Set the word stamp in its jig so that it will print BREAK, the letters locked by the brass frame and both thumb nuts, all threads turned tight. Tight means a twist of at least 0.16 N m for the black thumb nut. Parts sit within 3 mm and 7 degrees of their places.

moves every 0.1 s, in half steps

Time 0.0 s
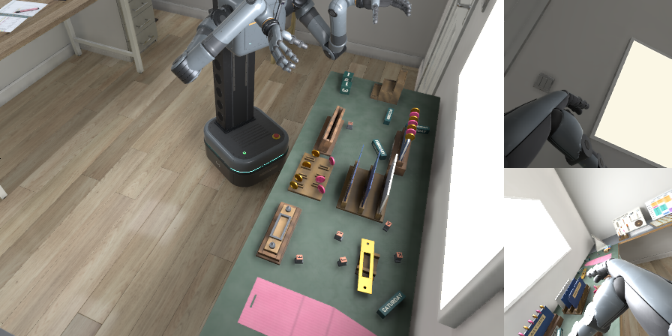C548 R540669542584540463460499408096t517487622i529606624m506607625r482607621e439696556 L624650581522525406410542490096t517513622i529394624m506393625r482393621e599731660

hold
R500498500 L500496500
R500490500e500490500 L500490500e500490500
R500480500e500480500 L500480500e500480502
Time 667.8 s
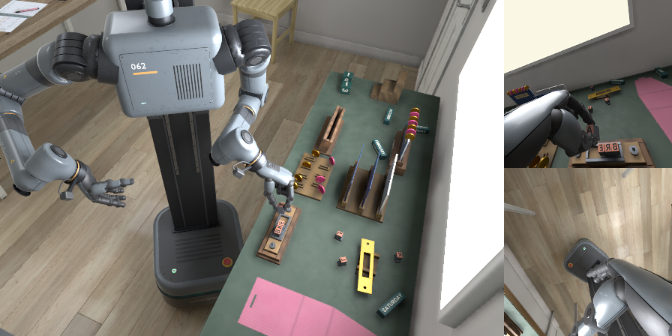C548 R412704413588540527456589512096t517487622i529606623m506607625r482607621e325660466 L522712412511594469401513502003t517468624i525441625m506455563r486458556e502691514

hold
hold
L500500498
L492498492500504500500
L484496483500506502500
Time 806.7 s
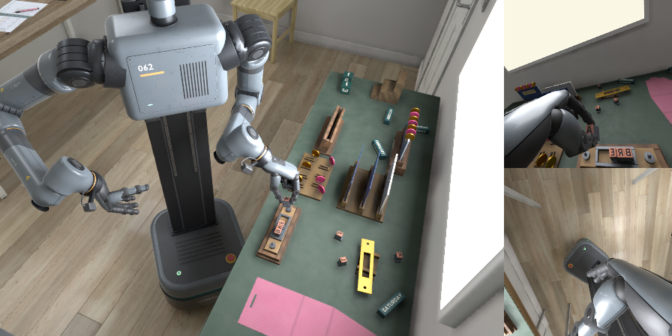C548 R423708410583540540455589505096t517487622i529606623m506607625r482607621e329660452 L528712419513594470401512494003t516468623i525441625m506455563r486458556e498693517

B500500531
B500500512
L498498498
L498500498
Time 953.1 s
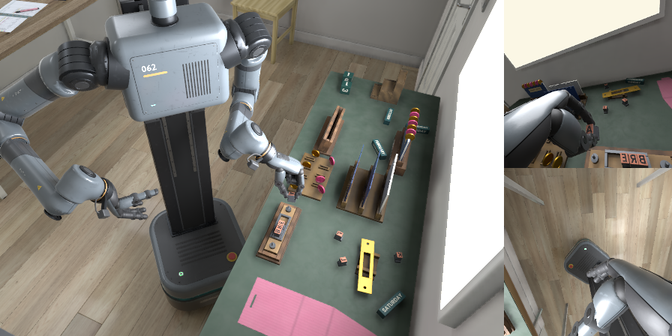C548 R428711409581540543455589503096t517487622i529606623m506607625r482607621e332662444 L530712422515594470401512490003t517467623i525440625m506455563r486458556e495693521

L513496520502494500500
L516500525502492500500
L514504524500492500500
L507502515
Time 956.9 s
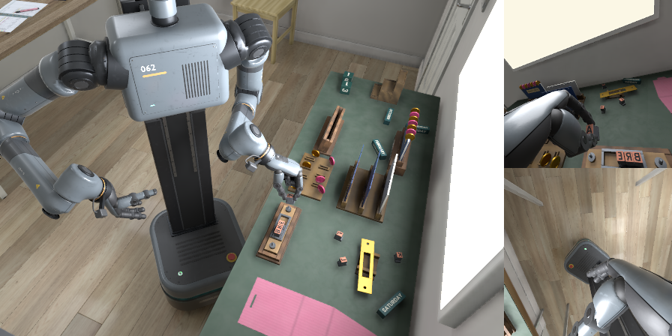C548 R428711409581540542455589504096t517487622i529606623m506607625r482607621e331662444 L530712422514594470401512491003t516468623i525441625m506455563r486458556e497693520

L498498500
R496500501 L496498499
L498500498
hold
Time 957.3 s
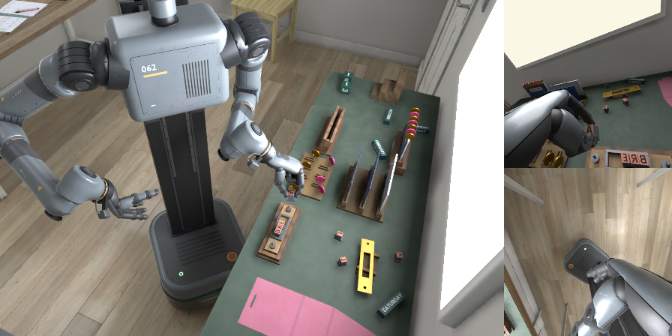C548 R428711409581540543455589503096t517487622i529606623m506607625r482607621e332662443 L530712422515594470401512490003t516468623i525441625m506455563r486458556e497693521

hold
hold
hold
L506498509500496500500
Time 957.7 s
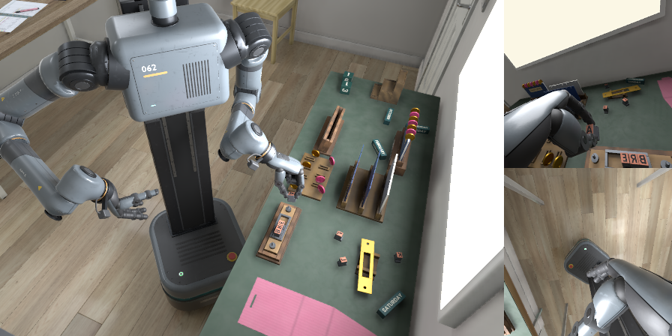C548 R428711409581540543455589503096t517487622i529606623m506607625r482607621e332662444 L530712422515594470401512490003t516468623i525441625m506455563r486458556e497693521

L513496520500494500500
L516500525500494500500
L514504524500492500500
L509502514
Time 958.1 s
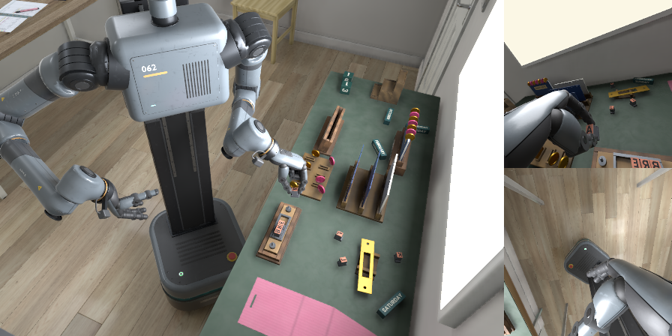C548 R428711409581540543455589503096t517487622i529606623m506607625r482607621e332662444 L533712427516594471402512485003t516468623i525441625m506455563r486458556e496692524

hold
L500500500502500498500
hold
L500500500500500500500
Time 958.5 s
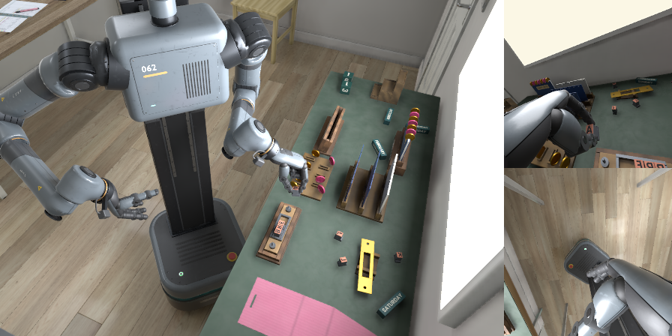C548 R428711409581540543455589503096t517487622i529606623m506607625r482607621e332662444 L534712427517594471402513485003t516468623i525441625m506455563r486458556e496692524

B500500498
B500500489
B500500471
R498500500 B500500454
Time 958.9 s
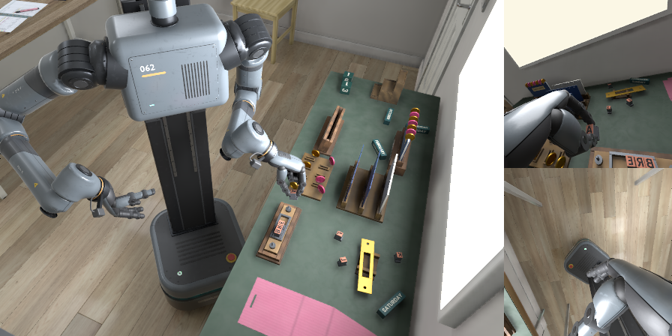C548 R424711410583540538455589506096t517487622i529606623m506607625r482607621e330662447 L531712423515594470401513490003t516468623i525441625m506455563r486458556e497692522

L498498498 B500500448
B500500454
B500500469
B500500488
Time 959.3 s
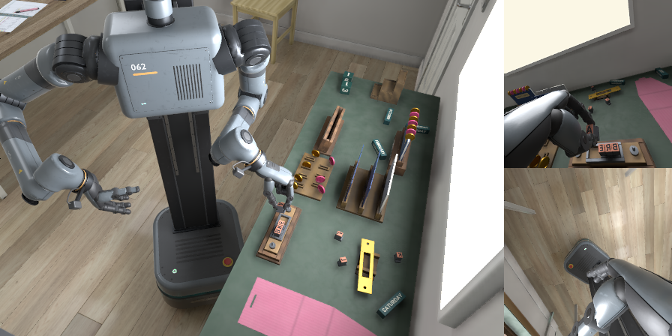C548 R414711412588540528456589511096t517487622i529606623m506607625r482607621e326662463 L522712412512594469401513502003t516468623i525441625m506455563r486458556e502692514

R504500499 L502502502
hold
hold
L500498500
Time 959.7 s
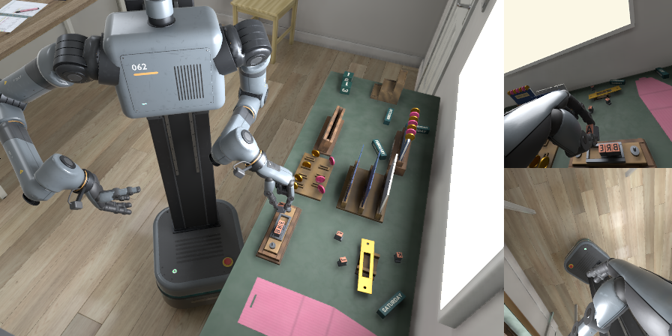C548 R415711412587540528456589511096t517487622i529606623m506607625r482607621e326662463 L522712412512594469401513502003t516468623i525441625m506455563r486458556e502692514

hold
hold
L500500498
L492498492500504502500
L484496483500506502500
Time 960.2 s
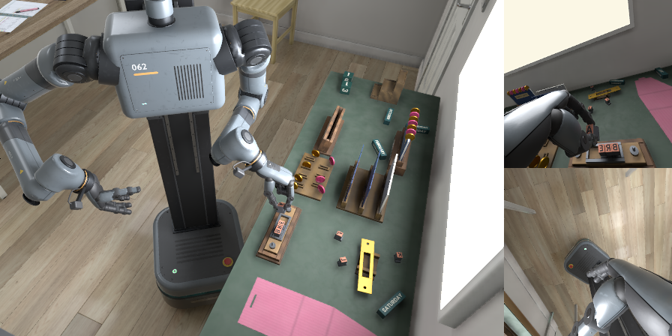C548 R415711412587540528456589511096t517487622i529606623m506607625r482607621e326662463 L522712412511594469401512503003t516468623i525441625m506455563r486458556e502692514

L481500478500508500500
L481504478500508500500
L489502488
L497500497498502500500
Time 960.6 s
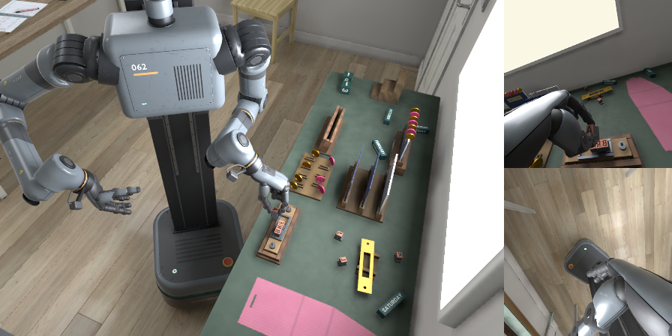C548 R415711412587540528456589511096t517487622i529606623m506607625r482607621e326662463 L518712408509594469401512507003t516468623i525441625m506455563r486458556e501694510

hold
hold
B500500502
B500500512
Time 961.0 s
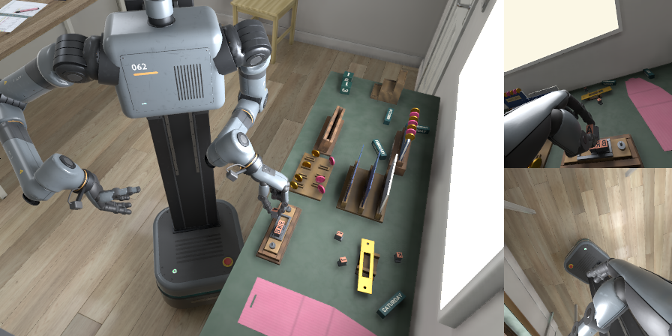C548 R415711412587540528456589511096t517487622i529606623m506607625r482607621e326662463 L518712408509594468401512508003t516468623i525441625m506455563r486458556e502693511

B500500529
R502500500 L502500502 B500500546
B500500552
L502500502 B500500547
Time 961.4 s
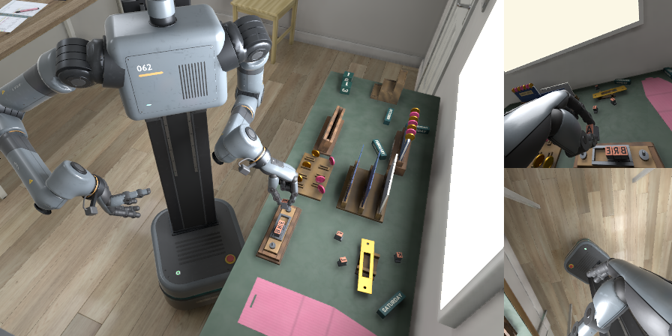C548 R424711409583540538455589506096t517487622i529606623m506607625r482607621e330662449 L527712417513594469401512496003t516468623i525441625m506455563r486458556e498693518

B500500532
hold
L496500499
hold
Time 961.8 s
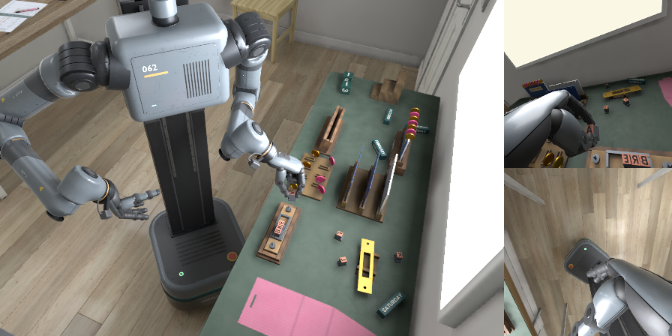C548 R428711409581540543455589503096t517487622i529606623m506607625r482607621e332662443 L531712423514594470401512490003t516468623i525441625m506455563r486458556e496693521

hold
L502500500
hold
hold
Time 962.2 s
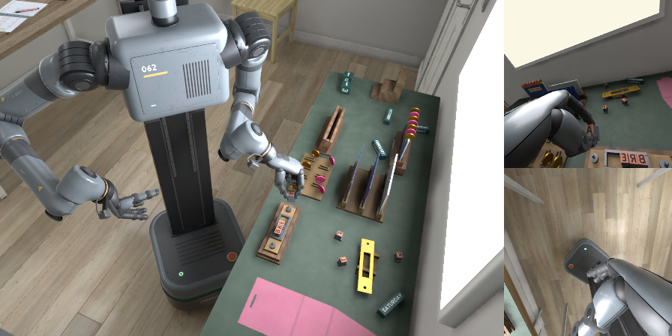C548 R428711409581540543455589503096t517487622i529606623m506607625r482607621e332662443 L530712422514594470401512491003t516468623i525441625m506455563r486458556e496693521

L500500502
L506498509502496500500
L513496520502494500500
L516498525500492500500
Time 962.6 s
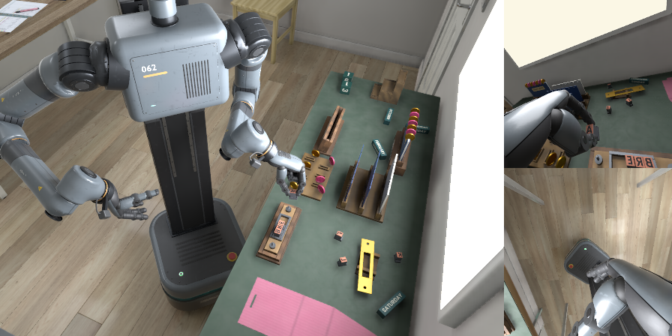C548 R428711409581540543455589503096t517487622i529606623m506607625r482607621e332662443 L532711425515594471402512488003t516468623i525441625m506455563r486458556e496693522

L514502524500492500500
L509502512t505485496
hold
L500500500
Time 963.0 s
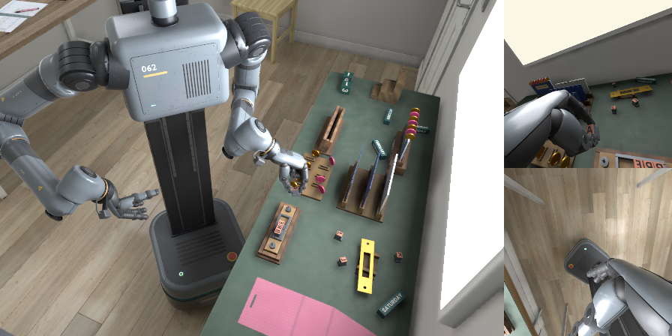C548 R428711409581540543455589503096t517487622i529606623m506607625r482607621e332662443 L534712427516594471402512485004t518468624i525441625m506455563r486458556e495692524

hold
B500500498
L500500502500500498500 B500500489
B500500471
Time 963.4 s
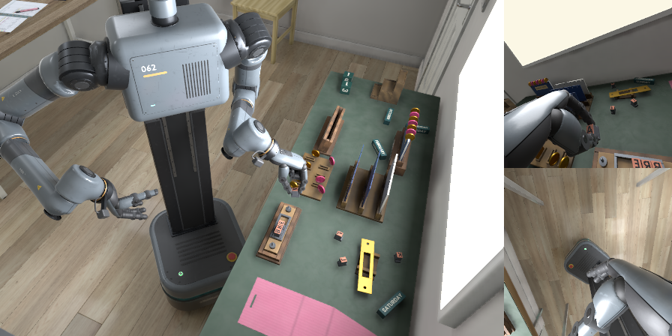C548 R427711409582540541455589504096t517487622i529606623m506607625r482607621e331662444 L533712426516594471402513487004t518468624i525441625m506455563r486458556e495692524

R498500500 L500500498 B500500454
B500500447
Lt503484495 B500500453
L498500500 B500500468
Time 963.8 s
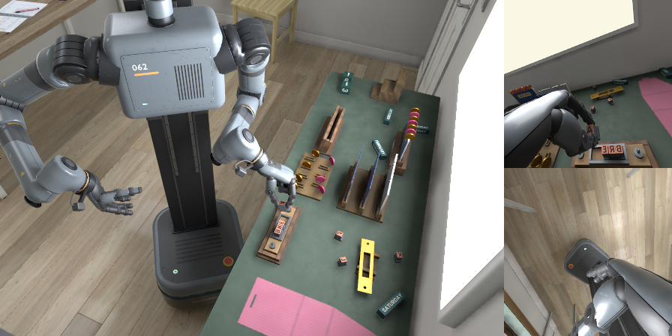C548 R415711412587540529456589511096t517487622i529606623m506607625r482607621e327662461 L523712413512594469401513501004t518468624i525441625m506455563r486458556e500692515

B500500487
R504500499 L504500501
hold
hold
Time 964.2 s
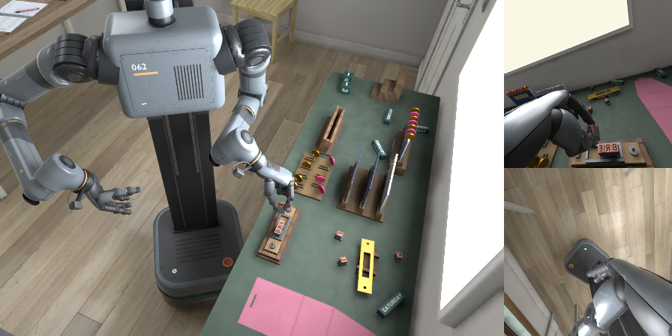C548 R415711412587540528456589511096t517487622i529606623m506607625r482607621e326662463 L522712412512594469401513502004t517468624i525441625m506455563r486458556e501692514

L498500500
hold
hold
hold
L492498492500504502500
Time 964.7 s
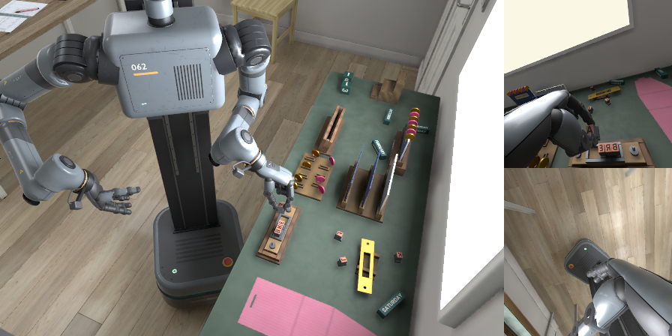C548 R415711412587540528456589511096t517487622i529606623m506607625r482607621e326662463 L522712412512594469401513502004t517468624i525441625m506455563r486458556e501692514

L484496483500506502500
L481498480500506500500
L481502480500508500500t502484495i499516494
L489504488
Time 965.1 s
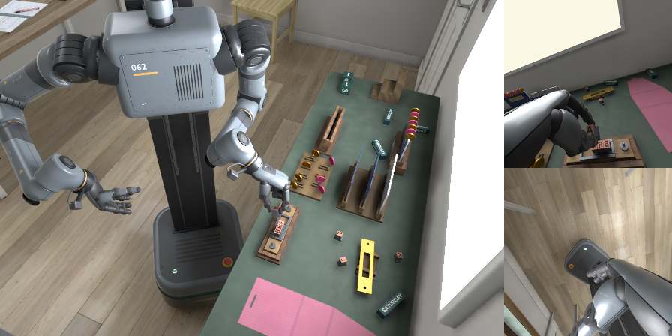C548 R415711412587540528456589511096t517487622i529606623m506607625r482607621e326662463 L518712408509594468401512508004t517468624i525441625m506455563r486458556e501693511

L497502497
L500500500498500500500
hold
hold
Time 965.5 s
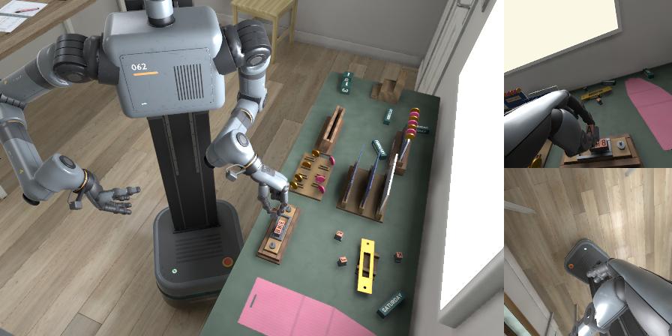C548 R415711412587540528456589511096t517487622i529606623m506607625r482607621e326662463 L518712407509594468401512508003t516468623i525441625m506455563r486458556e501693511

B500500502
B500500512
B500500529
R502500500 L502500502 B500500546
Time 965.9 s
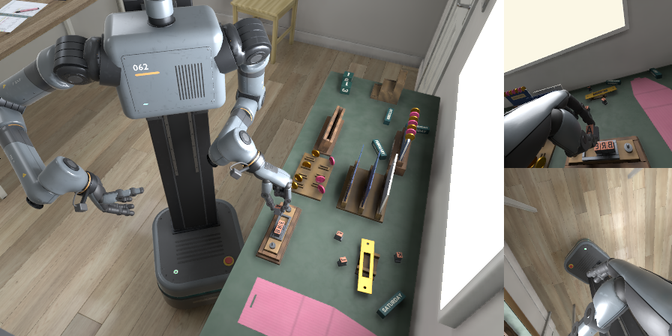C548 R419711411586540533455589509096t517487622i529606623m506607625r482607621e327662459 L522712412511594468401512503003t516468623i525441625m506455563r486458556e500693513

B500500553
B500500548
B500500532
B500500512
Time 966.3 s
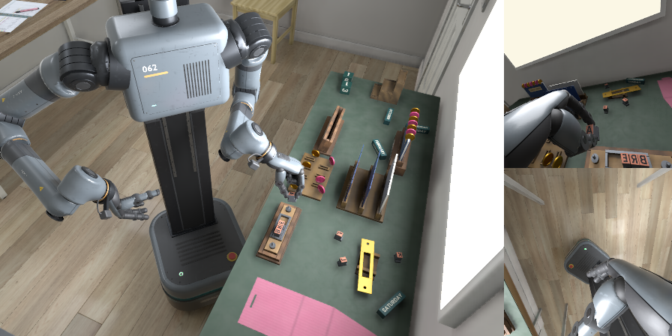C548 R429711409581540543454589503096t517487622i529606623m506607625r482607621e332662443 L531712423515594470401512490003t516468623i525441625m506455563r486458556e495693521

L498498498
hold
hold
hold
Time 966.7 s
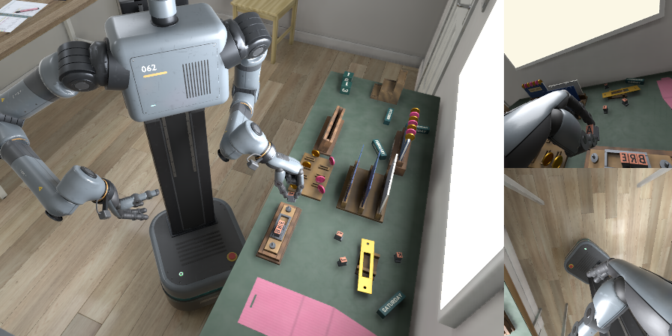C548 R428711409581540543455589503096t517487622i529606623m506607625r482607621e332662443 L530712422515594470401512491003t516468623i525441625m506455563r486458556e495693521

hold
hold
L507498511500496500500
L513496520502494500500
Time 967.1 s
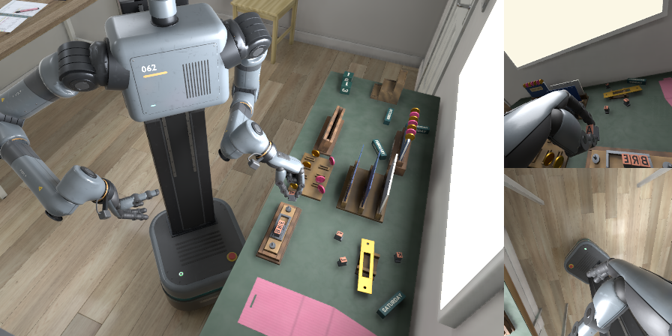C548 R428711409581540543455589503096t517487622i529606623m506607625r482607621e332662443 L531711423515594470401512489003t516468623i525441625m506455563r486458556e495693521

L516498525502492500500
L516502523500492500500t505484495
L509502514
hold
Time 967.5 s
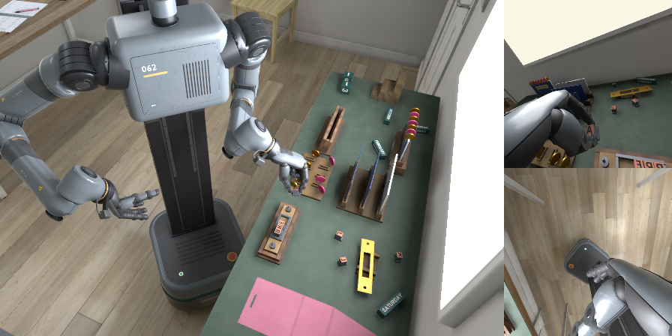C548 R428711409581540543455589503096t517487622i529606623m506607625r482607621e332662443 L534712428516594471402512485003t517468624i525441625m506455563r486458556e494692524

L500500500
hold
B500500498
B500500488
B500500471
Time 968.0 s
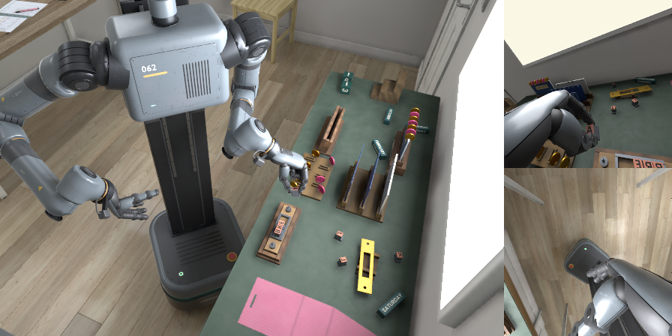C548 R428711409581540542455589504096t517487622i529606623m506607625r482607621e331662444 L533712427516594471402512486003t517468624i525441625m506455563r486458556e495692524

R498500500 L498500498 B500500454
B500500447
B500500453
B500500469
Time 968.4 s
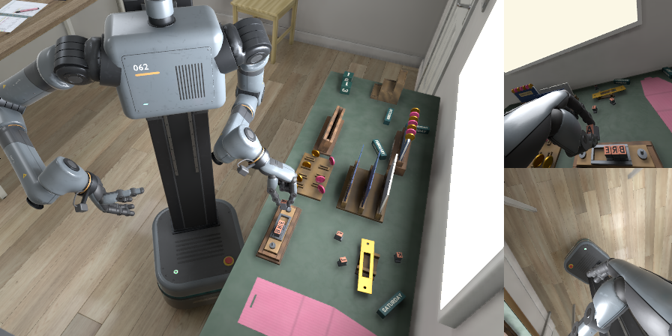C548 R416711412587540530456589510096t517487622i529606623m506607625r482607621e327662461 L523712414512594469401512500003t517468624i525441625m506455563r486458556e500692515

B500500488
R504500499 L504500501
hold
hold
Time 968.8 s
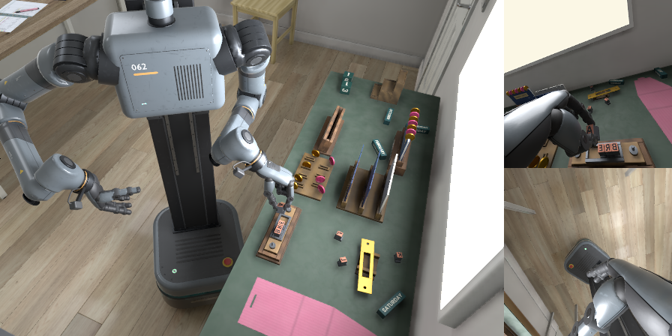C548 R415711412587540528456589511096t517487622i529606623m506607625r482607621e326662463 L522712412511594469401512502003t517468624i525441625m506455563r486458556e500692514

hold
hold
hold
L492498492500504500500
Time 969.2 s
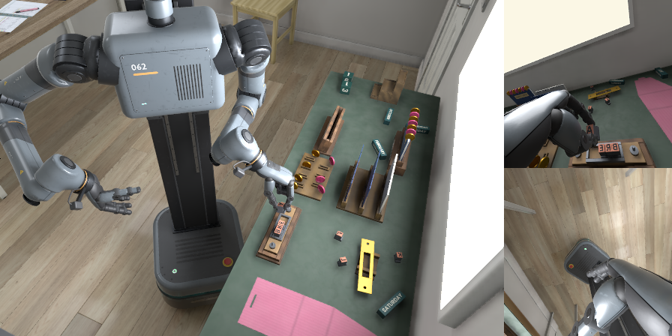C548 R415712412587540528456589511096t517487622i529606623m506607625r482607621e326662463 L522712412511594469401512502003t517468624i525441625m506455563r486458556e500692514

L484496483500506500500
L481500478500506500500e515510478
L481504480500508500500e520508481
L489502488e508504492
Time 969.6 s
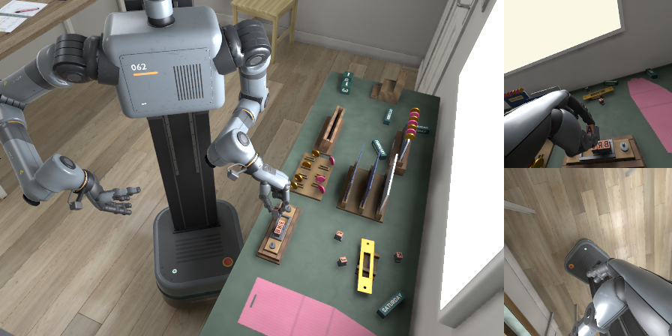C548 R415712412587540528456589511096t517487622i529606623m506607625r482607621e326663463 L518712408510594468401513507003t517468624i525441625m506455563r486458556e503693510

L497500497
hold
hold
B500500501
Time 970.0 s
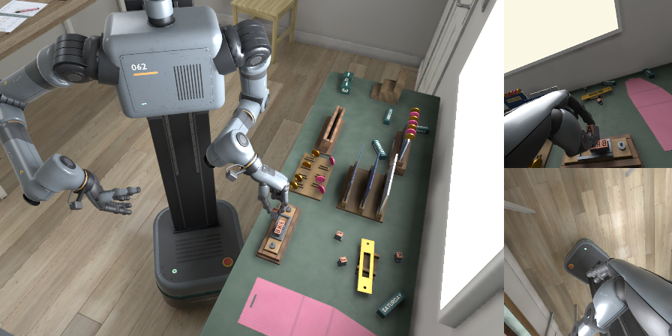C548 R415712412587540528456589511096t517487622i529606623m506607625r482607621e326662463 L518712408509594468401513508003t517468624i525441625m506455563r486458556e503693510

B500500511
B500500529
R502500500 B500500547
L502500502 B500500553
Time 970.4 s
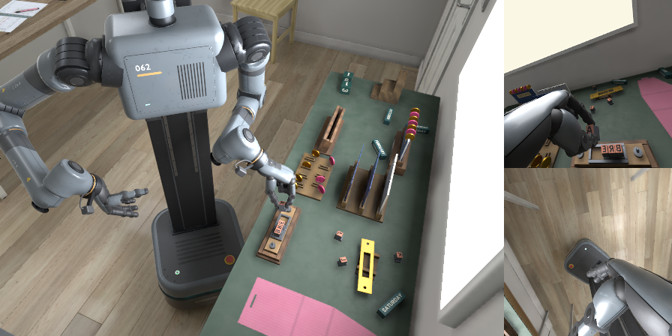C548 R422712410584540536455589507096t517487622i529606623m506607625r482607621e328663454 L525712415512594469401513498003t517468624i525441625m506455563r486458556e501694515

B500500547
B500500531
B500500512
R496500501 L498500498
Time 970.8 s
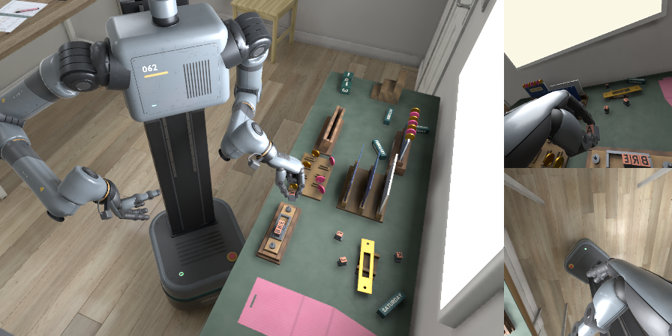C548 R429712409581540543455589503096t517487622i529606623m506607625r482607621e332663442 L531712423515594470401512490003t517468624i525441625m506455563r486458556e497693521

hold
Lt503484495
hold
hold
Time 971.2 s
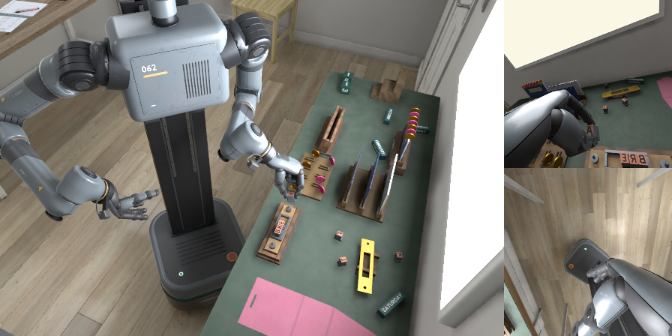C548 R428712409581540543455589503096t517487622i529606623m506607625r482607621e332662443 L530712422515594470401512491003t516468624i525441625m506455563r486458556e497693520

hold
L507498511500496500500
L513496520500494502500
L516500523500492500500
